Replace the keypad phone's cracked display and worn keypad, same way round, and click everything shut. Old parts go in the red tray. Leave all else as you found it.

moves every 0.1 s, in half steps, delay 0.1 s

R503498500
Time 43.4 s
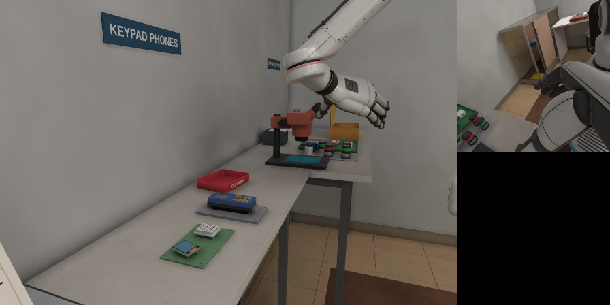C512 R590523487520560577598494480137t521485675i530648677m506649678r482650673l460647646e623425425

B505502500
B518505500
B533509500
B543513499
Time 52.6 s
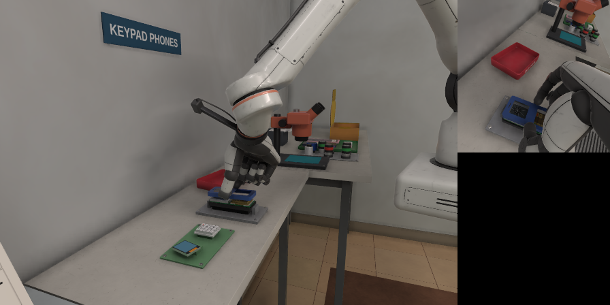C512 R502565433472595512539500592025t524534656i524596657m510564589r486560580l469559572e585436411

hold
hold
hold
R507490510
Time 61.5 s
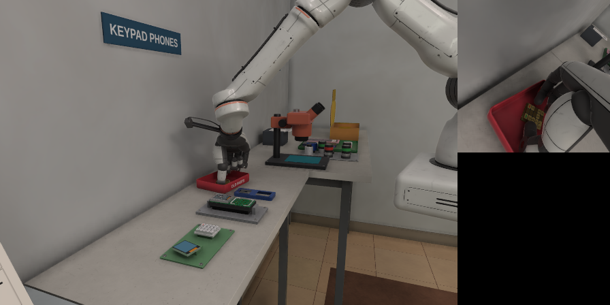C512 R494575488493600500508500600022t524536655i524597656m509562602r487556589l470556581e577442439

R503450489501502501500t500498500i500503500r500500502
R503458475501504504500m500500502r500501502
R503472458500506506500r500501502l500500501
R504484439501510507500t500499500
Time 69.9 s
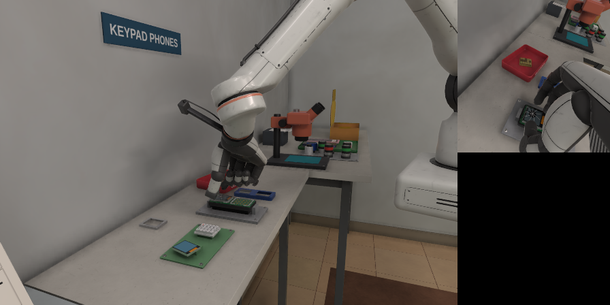C512 R495568435470595512538500592021t524537655i524596657m509562606r486557594l470556585e580439412

R503518500t501505500i501495500
R500510500
Ri501495500
Rt500502500i500495500
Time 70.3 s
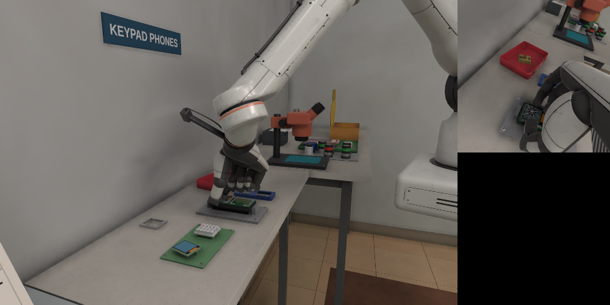C512 R495571435470595513539500592014t524541655i525592657m509562606r486557594l470556585e579441412

Rt500497500i500495500
Rt500498499i500499499
Rt500501498i500498498m500500499r500500499l501500499
Rt500505498i500496497m500499495r500500496l501500496
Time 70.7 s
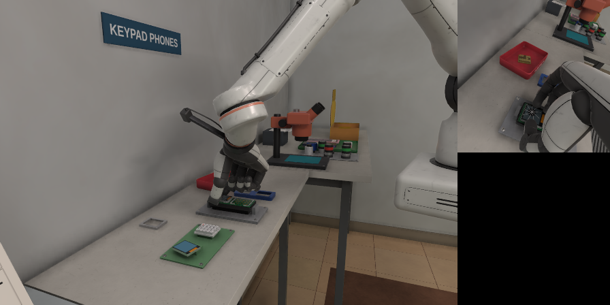C512 R495571435471595513539500592015t524540654i525589656m509562605r486557594l470556585e579441412

Rt501506498i501494498r500500496
R501492501m500500495r500500496l501501496
R501482501t501507498i501493497m500500495r500500496l501501496
R503474511499498499500r500500496
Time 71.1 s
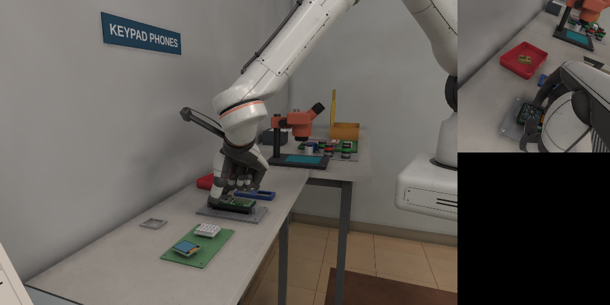C512 R495569435471595513539500592014t525540654i525589656m509562599r486557588l470557580e580440412

R501474527500496497500i501493497m500500496r500501496l500501497
R500478548500492494500m500500496r500501496l500501497
R499486569497488492500
R497492585497486489500t500508498m500500496r499501496l500501497
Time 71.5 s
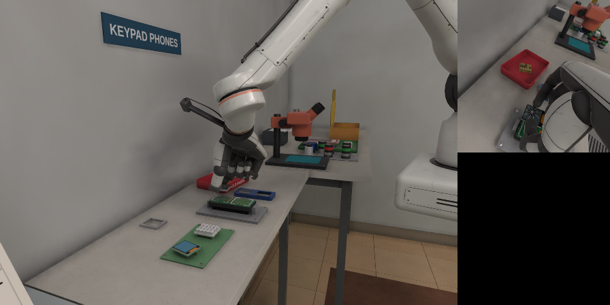C512 R495565445474596510533499594014t525540654i525589656m509561594r486558584l470558576e582437417

R499496595497484489500
R500498596497484489500m500501497r499501497l500501497
R500496596499484487500m500502498r500502498l500501498
R499496595499484487500
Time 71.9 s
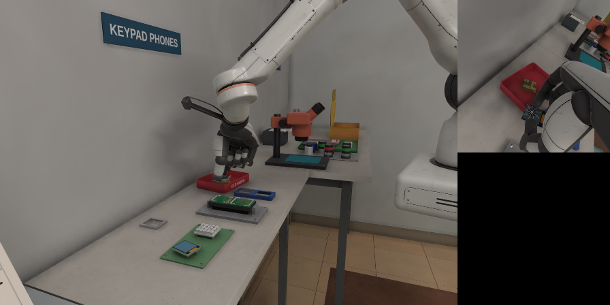C512 R494565465483598504521500598014t524540655i525589656m509563590r486559580l469559573e582436427

R499500592500484489500
R499502583500486492500
R499506569500490492500
R500508551500492494500
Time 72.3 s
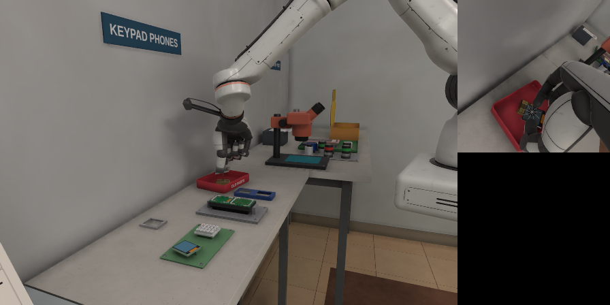C512 R494566483491600500510500599015t524540655i525589656m509563589r486560580l469560572e581438436

R501514533500494497500
R501512518
R501506507
hold
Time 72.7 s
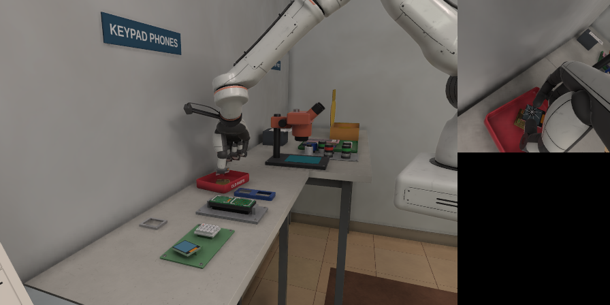C512 R494568488493600500507501600015t524540655i525589656m509563589r486560580l469560572e580440439

hold
hold
R503514500
R501530499
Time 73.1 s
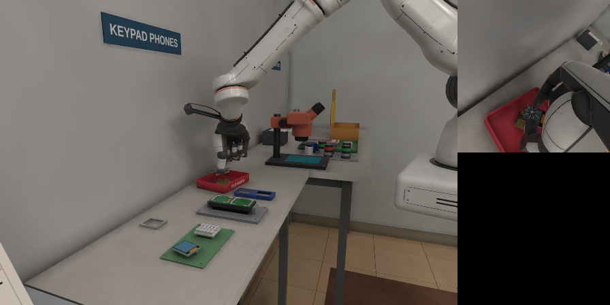C512 R494569488493600500508500600015t524540655i525589656m509563589r486560580l469560572e579440438

R501530499
R503518500t500506497i501495498r500501500
R503510500t500502499i500498499
R503506500t500499500i500501500r500499500
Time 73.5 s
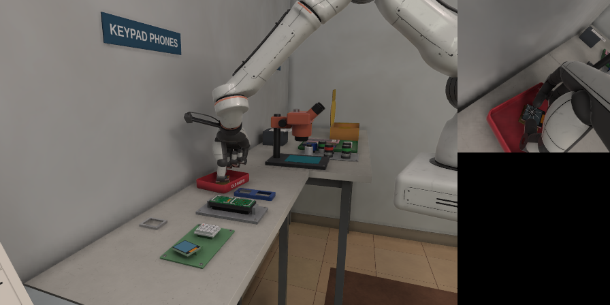C512 R494575488493600500508500600015t524540655i525589656m509563589r486561580l469560572e577443439

R503502500t500498500r500499500
Rt500497500i500503500
Rt499496500i499505500m500499504r500499503l500499502
Rt500499500m500499508r500496504l501496504
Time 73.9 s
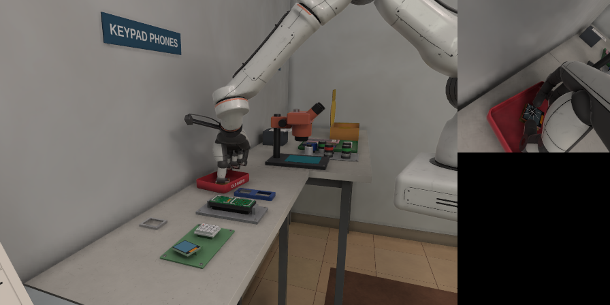C512 R494575488493600500508500600019t524538655i525592656m509563590r486559580l469559572e577443439

Rm500499508r500498508l500498506
R501494501i500501500m500500509l502497506
R501482501m500500508r500499505l501499508
R501466499r500500503
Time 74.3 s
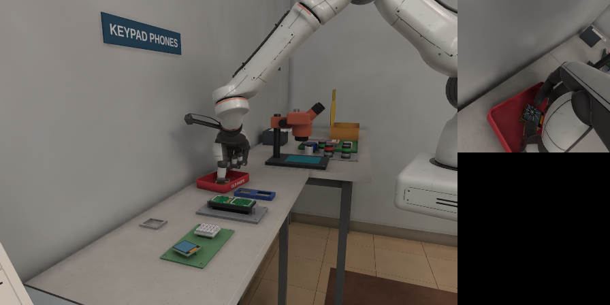C512 R494574488493600500508500600020t524538655i524595656m509562602r486557588l470555581e577442439

R501458490m500500503r500500503l500500503
R500458480501502501500t500499500i500501500r500500503l500500502
R497468466501506501500
R494478449500508503500m500500501r499501502
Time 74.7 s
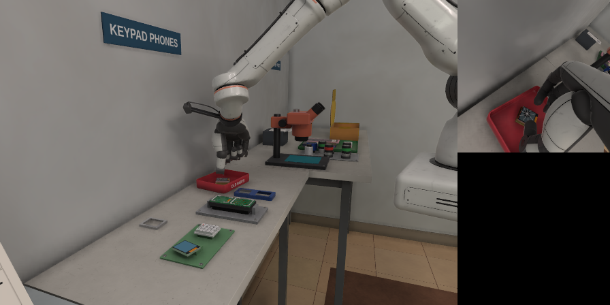C512 R493566483492600501510500600021t524537655i524596656m509562605r486556592l470555585e580439436

R493490428501512504500r499501502
R491496412503514506500
R491498404503516506500
R490498400501516507500
